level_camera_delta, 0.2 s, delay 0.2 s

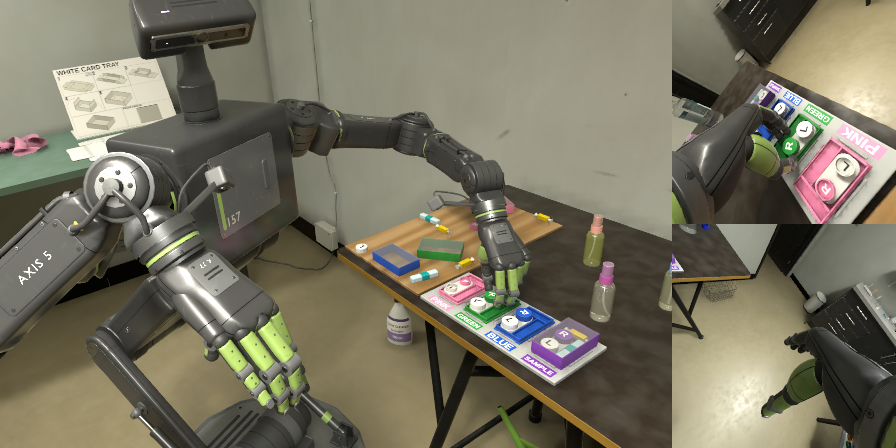R -119 371 428, 0 100 0, 85 0 -53, 96, tips 15 -12 123, 21 106 124, 4 106 125, -13 107 122, -28 104 102. L 256 586 843, 0 100 1, -21 -1 98, 34, tips 15 -22 124, 24 -71 125, 6 -71 125, -10 -41 63, -21 -38 57. Base. Camera 620, -4 44 90, 100 8 0

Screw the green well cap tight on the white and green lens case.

R500500500 L499501500499421500501t500500500i500501500m500500500r500500502l500499502 B500500500
